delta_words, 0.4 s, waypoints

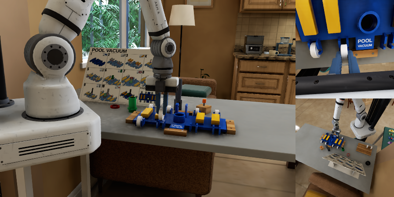R 56 272 917, 1 100 0, 97 -1 -25, 13. Base. Camera 1169, 1 24 97, 100 -2 0

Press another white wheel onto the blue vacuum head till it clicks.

R left 1 down 2 tipaway 0 close 13 B500500500
